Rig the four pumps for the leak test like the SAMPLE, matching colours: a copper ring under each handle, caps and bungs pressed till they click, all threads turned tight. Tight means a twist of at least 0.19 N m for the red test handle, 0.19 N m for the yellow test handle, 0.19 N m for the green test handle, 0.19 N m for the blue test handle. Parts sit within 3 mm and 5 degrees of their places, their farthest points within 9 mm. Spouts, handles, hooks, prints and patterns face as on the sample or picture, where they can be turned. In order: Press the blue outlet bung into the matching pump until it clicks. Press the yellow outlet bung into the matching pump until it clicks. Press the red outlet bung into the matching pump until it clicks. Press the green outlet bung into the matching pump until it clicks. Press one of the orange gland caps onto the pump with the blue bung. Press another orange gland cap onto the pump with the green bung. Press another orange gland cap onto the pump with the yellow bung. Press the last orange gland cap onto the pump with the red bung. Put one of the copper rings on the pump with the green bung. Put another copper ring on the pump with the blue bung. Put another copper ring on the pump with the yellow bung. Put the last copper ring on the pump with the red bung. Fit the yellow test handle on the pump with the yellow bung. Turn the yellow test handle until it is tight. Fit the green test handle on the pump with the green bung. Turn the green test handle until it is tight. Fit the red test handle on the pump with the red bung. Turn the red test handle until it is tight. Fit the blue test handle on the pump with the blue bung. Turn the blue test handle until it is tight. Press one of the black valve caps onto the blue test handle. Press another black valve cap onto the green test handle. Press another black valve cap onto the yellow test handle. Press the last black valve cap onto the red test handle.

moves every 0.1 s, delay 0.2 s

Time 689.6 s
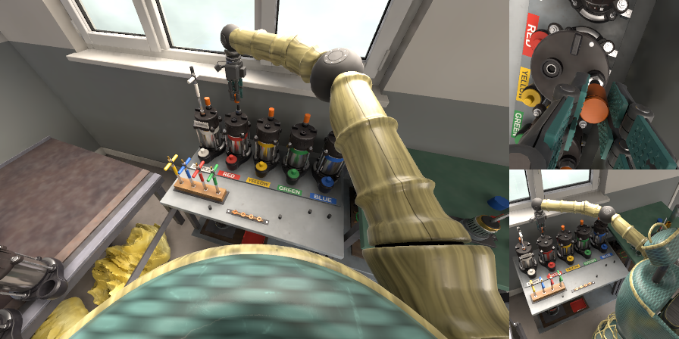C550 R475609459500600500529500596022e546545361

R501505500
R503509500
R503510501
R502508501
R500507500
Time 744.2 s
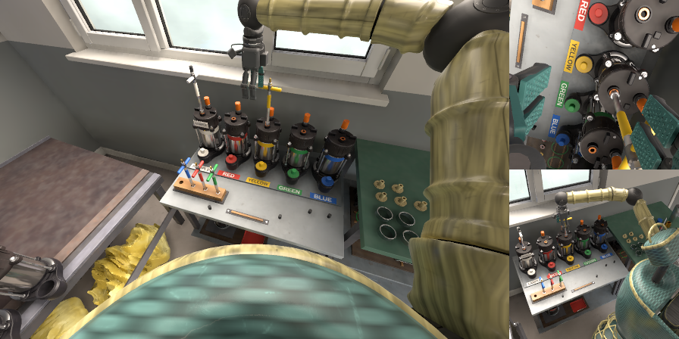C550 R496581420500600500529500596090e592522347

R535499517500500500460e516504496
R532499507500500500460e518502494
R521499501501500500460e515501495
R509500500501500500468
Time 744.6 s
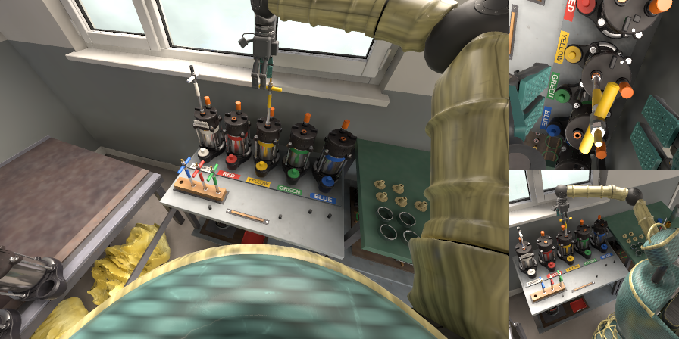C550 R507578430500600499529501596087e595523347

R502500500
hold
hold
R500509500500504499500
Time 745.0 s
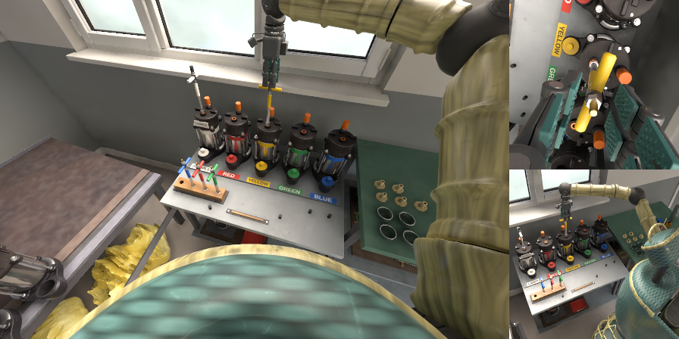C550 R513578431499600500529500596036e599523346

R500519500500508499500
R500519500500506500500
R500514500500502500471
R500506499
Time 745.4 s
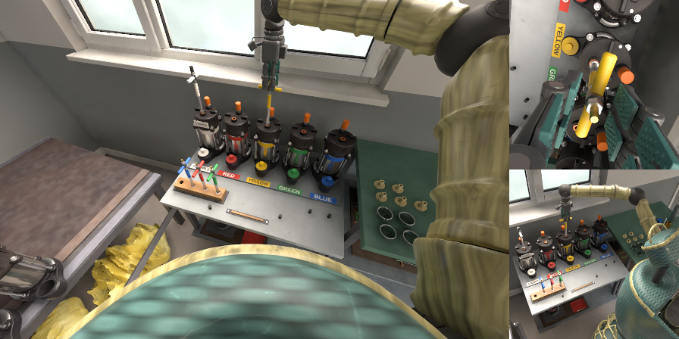C550 R513581431500600500535500594036e599524346

hold
hold
hold
hold
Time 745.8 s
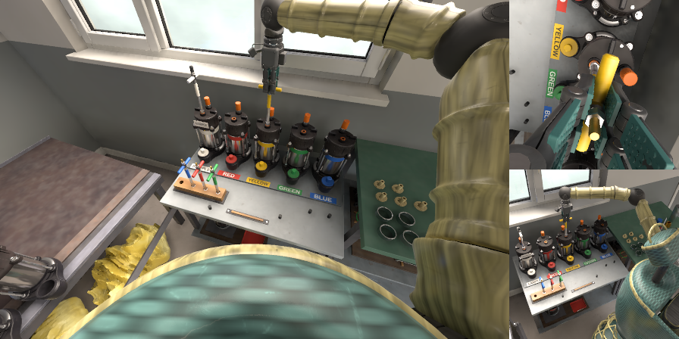C550 R513585431500600500536500593012e599525346

R499500500500504500500
R499500500500522500500e495484495
R499500500500542500500
R499500500500551500500
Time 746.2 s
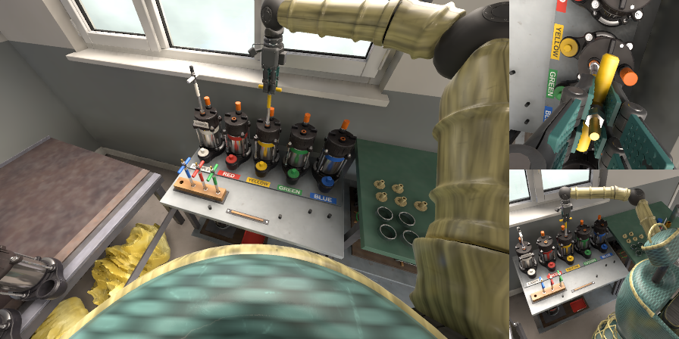C550 R513585431500600500537500593012e599525346

R500500500500552500500e494485495
R500500500500553500500
R500500500500553500500e493486496
R500500501500546499500
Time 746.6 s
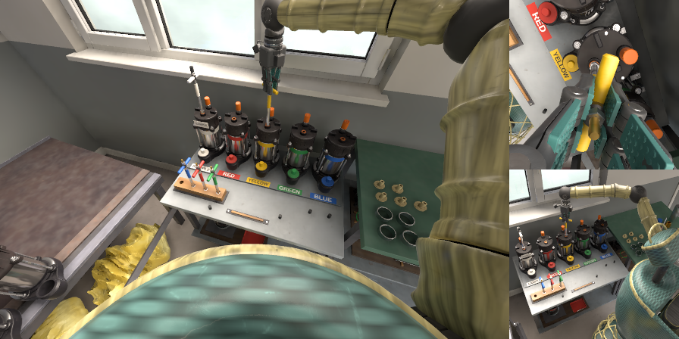C550 R513585431500600500588500547012e596516344

R500499501500535499500e494491497
R500499501500524500500
R500499501500514500500
R500499500500507500500
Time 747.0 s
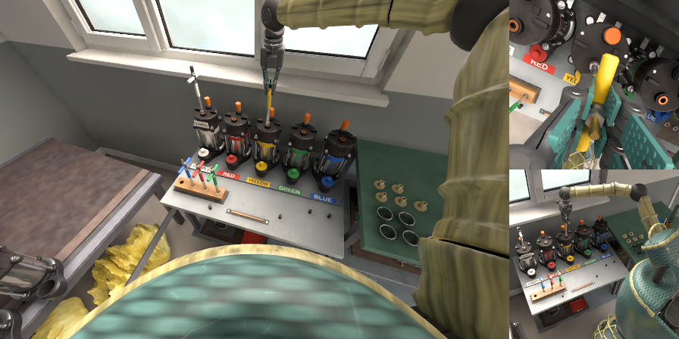C550 R513586431500600500599500488012e593511342

hold
hold
R500499501500502500500
hold
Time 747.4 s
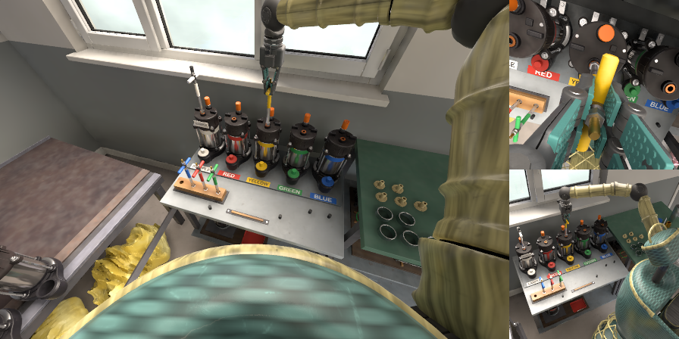C550 R513586431500600500596500471012e592510342

hold
R500500500
R500500500500502500516
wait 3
R499499499500501500500
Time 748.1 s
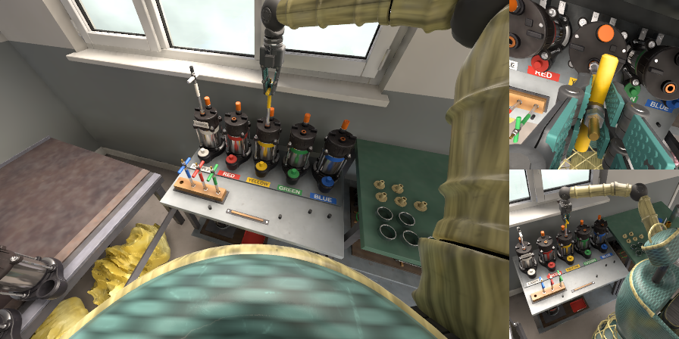C550 R513586431500600500595500470017e592510342

hold
hold
hold
R500491500
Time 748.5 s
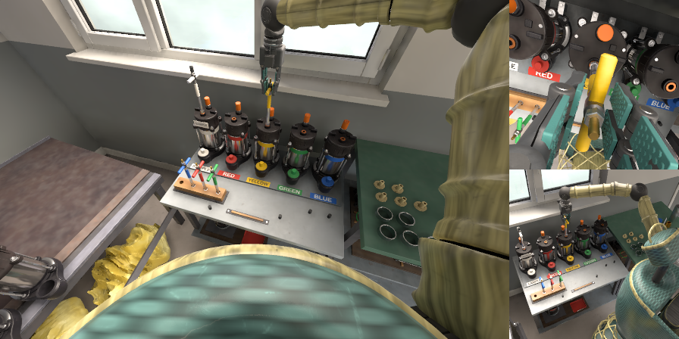C550 R513586430500600500595500469028e592510341

R499482499500499500512
R496474491500496500500e501490493
R492472481500492500500e504488491
R484477470500483500500e506488490
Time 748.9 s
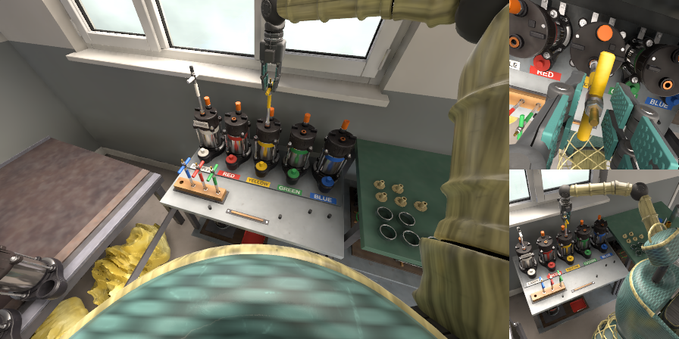C550 R512581430500600500595500470036e592508340

R474486460500474500500e505490492
R465501457500466499500e501499499
R460512459500458500500e497506505
R462520465499454500500e495513510
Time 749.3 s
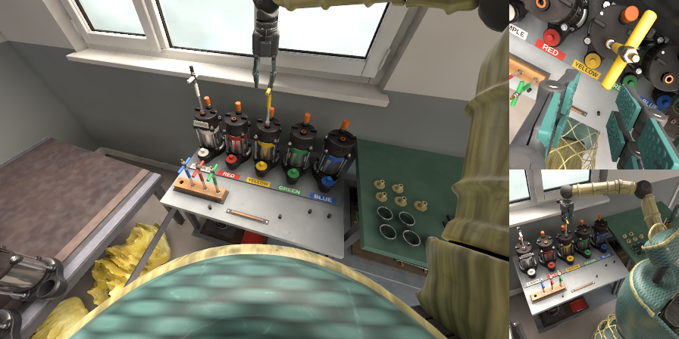C550 R504572416500600501600500499040e594503337

R466522470499453500500e494517513
R470523475499452500500e493520515
R471523477499451501500e492521515
R473522480499453501500e491521514
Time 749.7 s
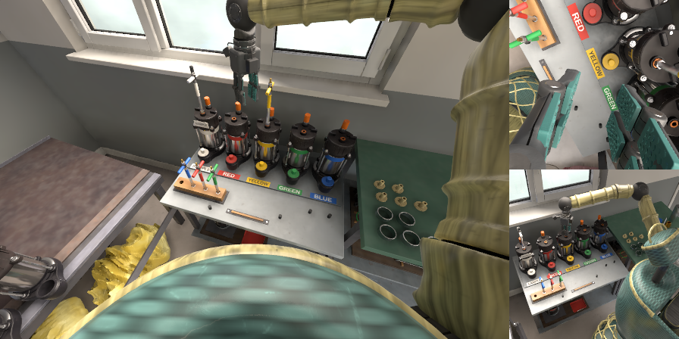C550 R488581401501600500578499563040e592507340

R474522481500453500500e490522514
R474523480500452500500e489523515
R474524480500452500500e488523514
R474527481500452501500e487524514
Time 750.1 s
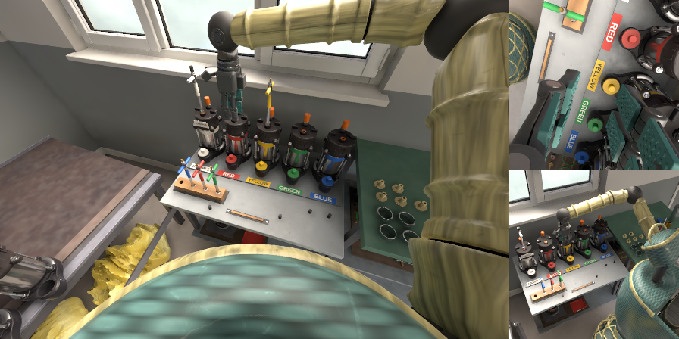C550 R477590392500600500516500599040e588516346

R474530480499452501500e485526514
R473535479499452500500e482528515
R472542479500454500500e480531515
R473549480500458501500e479533514
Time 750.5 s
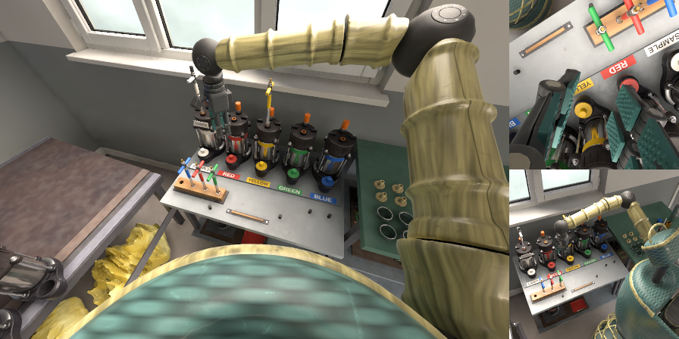C550 R465603384500600500447500585040e582527353

R478553483500464501500e482533512
R485550488500473500500e485531510
R492543493500482500500e490528508
R496533496500490500500
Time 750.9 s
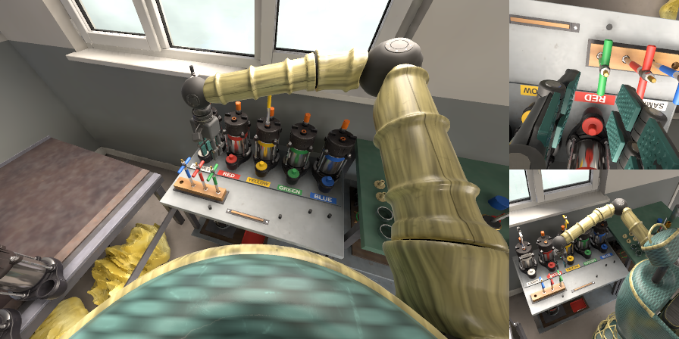C550 R456621377500600500411500545040e573540359

R499521499
R500511499
hold
hold
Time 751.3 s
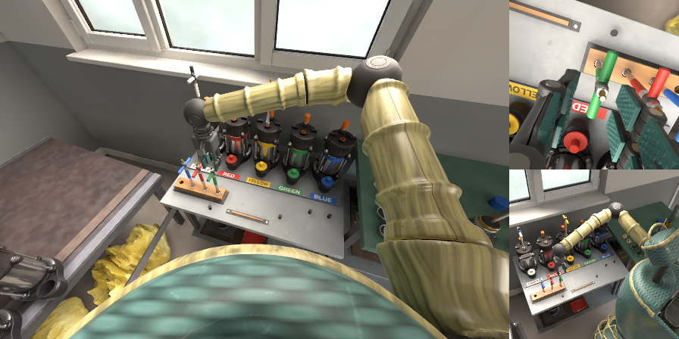C550 R453637375501600500404501528040e569549361

hold
R496507502
R492516503e491512503
R493525502500501500500e492516503
R497528501e496515502
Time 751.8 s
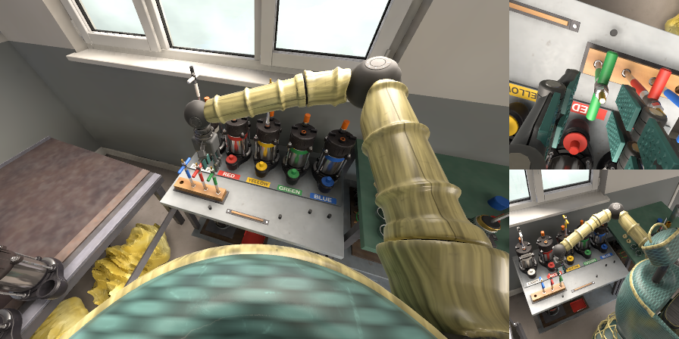C550 R453638375500600500404500529040e568550361

R500526499e498515502
R500520499e498513502
R500511500e499506501
hold
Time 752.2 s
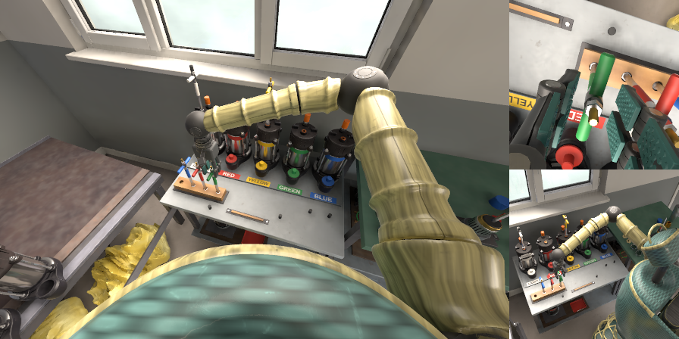C550 R451649375500600499405501530040e566556362

hold
R500499499500500500467
hold
R499500500
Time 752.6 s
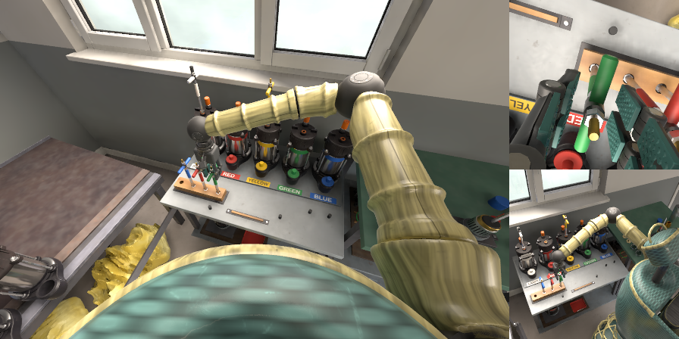C550 R451652376500600500404501530040e565559363

hold
hold
hold
hold
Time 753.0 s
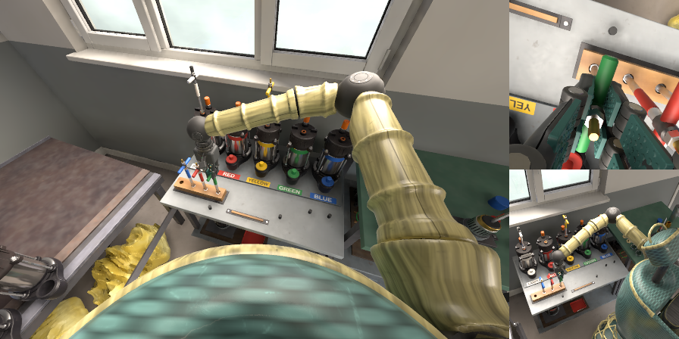C550 R451652375500600499405501530012e565559363

hold
R500492500
R500483500
R500473500e504487498
R500467499e506483497
R500464500e504482497
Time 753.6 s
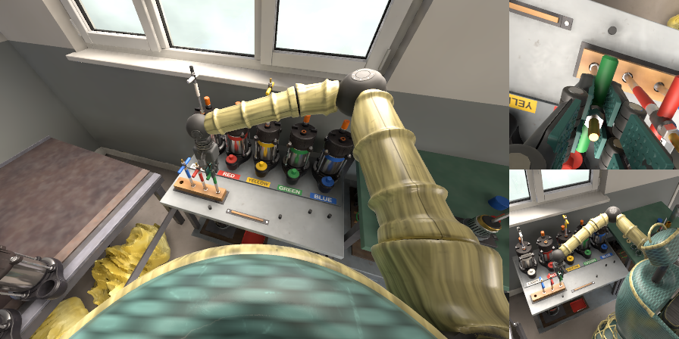C550 R451649375500600499405500530012e566556362

R501464501500500500500e507480496
R509465503e513481495
R520467505e522484494
R533466509e533483491
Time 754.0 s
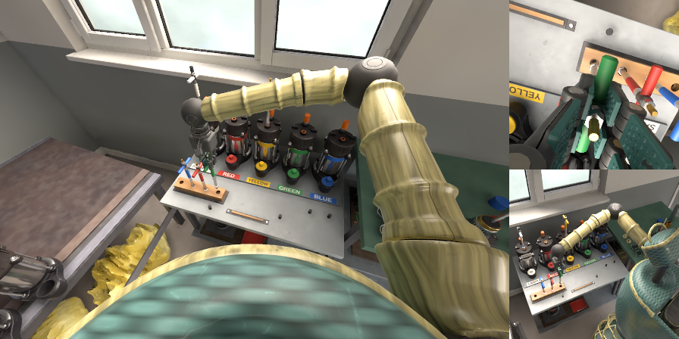C550 R451634376500600500404500530012e568549361

R543465513e541483488
R549464514500500500500e546483485
R551466514e546485483
R551467515e545488482
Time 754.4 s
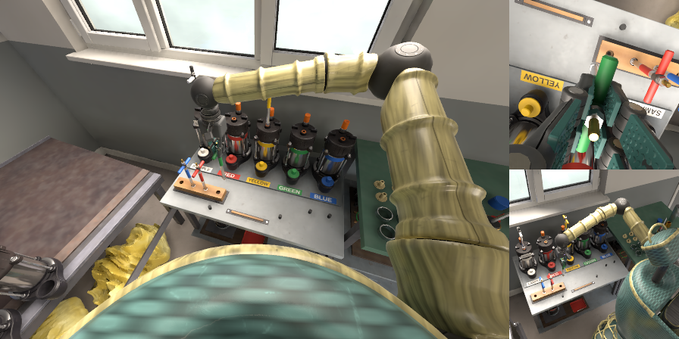C550 R464620379500600500404500530012e581541357

R551469515e542489481
R552470515e542489479
R554470515e541491478
R553471516e538493478
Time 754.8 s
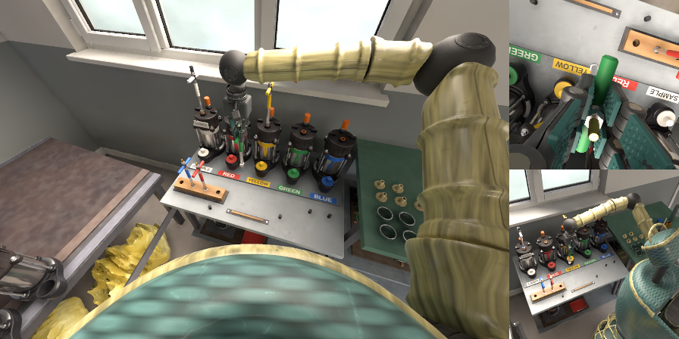C550 R486606386500600500404500530012e601536349

R552471517e536494477
R552472517e533496478
R553473518e531496478
R553474521e528497479
